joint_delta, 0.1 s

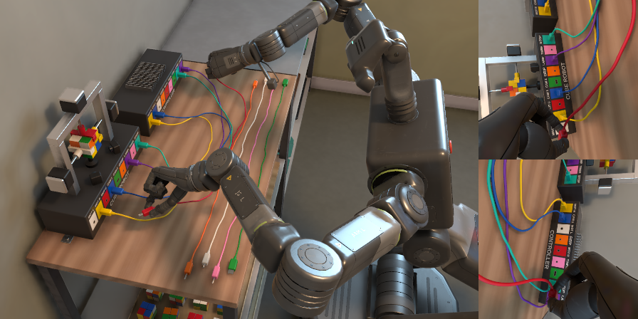R joints 143 53 -117 117 50 -59 17, 633 -257 83, 54 -54 -65, 71 70 0, 1, tips 15 35 124, 16 58 125, 6 44 66, -10 40 59, -22 41 53. L joints 145 57 -119 117 50 -58 15, 630 284 83, 53 56 -64, -73 69 0, 1, tips 15 -35 124, 16 -58 126, 6 -44 66, -10 -40 59, -21 -40 53. Torso joints 92. Base. Camera 275 922 930, 16 -69 -70, -97 -23 0

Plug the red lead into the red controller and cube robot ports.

R471458493415541666391499t501511496i502489496m500500498r500501498l500501498 L483484476409578691340499t501490496i502510496m500500498r500499499l500500499 B500500500
